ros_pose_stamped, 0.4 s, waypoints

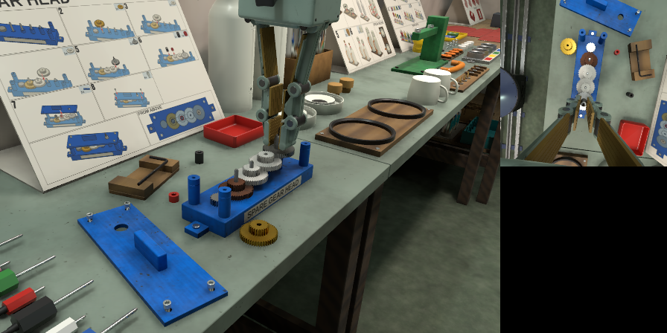R 816 218 87, 0 0 -100, 100 2 0, 15. Base. Camera 464 774 331, 53 -73 -42, -80 -60 4
pose: {position: {x: 0.8156, y: 0.2182, z: 0.0868}, orientation: {x: -0.700, y: -0.714, z: 0.001, w: 0.000}}
gripper: {position: 0.0148}
base: {forward: 0.0000, left: 0.0000, turn_left: 0.000}

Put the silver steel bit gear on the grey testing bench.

pose: {position: {x: 0.8297, y: 0.2190, z: 0.1114}, orientation: {x: -0.701, y: -0.713, z: 0.001, w: 0.000}}
gripper: {position: 0.0083}
